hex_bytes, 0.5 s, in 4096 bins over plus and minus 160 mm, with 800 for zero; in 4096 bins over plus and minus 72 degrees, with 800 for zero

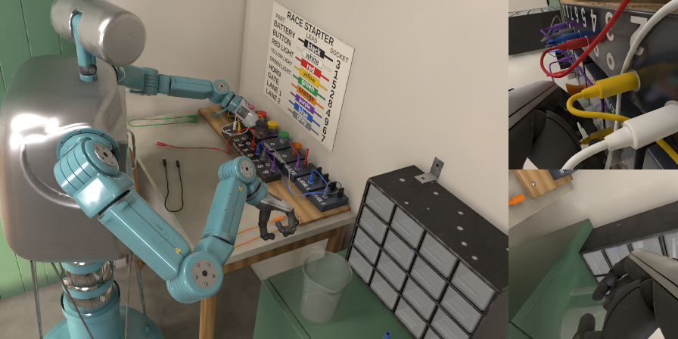R 144 860 918, 16 91 -39, 93 0 38, 12, tips 18 28 107, 17 66 108, 6 44 75. L 126 926 1595, 72 57 40, -48 -1 88, 0, tips 18 -35 105, 19 -56 107, 6 -44 71. Base. Camera 994, 5 58 82, 100 -9 0

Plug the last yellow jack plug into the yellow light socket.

800800800800800800E0E8008008008008008008008008008AF7F885A800800800FFF8008008007FE80C7FF8017FF7C7800800800
